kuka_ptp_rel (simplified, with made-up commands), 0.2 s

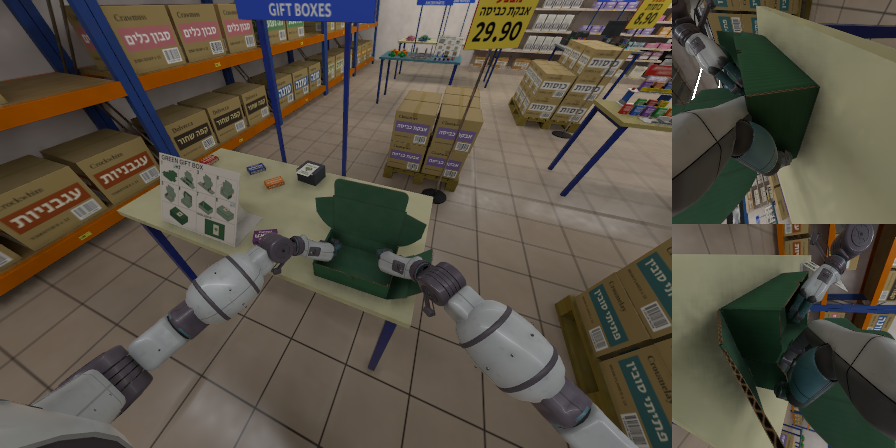R joints 30 39 -36 115 24 -39 -49, 670 -124 851, 79 -15 -60, 18 98 -1, 17, tips 21 37 153, 31 76 154, 7 73 153. L joints 34 36 -33 101 62 -37 -100, 724 124 818, 84 -8 -54, 15 98 9, 4, tips 22 -50 152, 30 -75 152, 6 -74 156. Torso joints 521. Base. Head 8 45. Camera 164 12 1498, 70 10 -71, 14 -99 0

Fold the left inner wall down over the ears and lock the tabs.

R: PTP_REL {A1 2.54, A2 3.85, A3 0.81, A4 2.56, A5 8.04, A6 -1.97, A7 0.64}
R: GRIP(37.7)
R: SET_thumb({thumb_x -0.9, thumb_y -4.7, thumb_z -0.1})
R: SET_index({index_x -0.3, index_y 4.5, index_z -0.1})
R: SET_middle({middle_x -1.0, middle_y 8.1, middle_z 0.0})
L: PTP_REL {A1 -0.10, A2 -0.04, A3 -0.12, A4 -0.22, A5 0.12, A6 0.12, A7 -0.16}
L: GRIP(0.0)
SET_torso({t1 1.1})
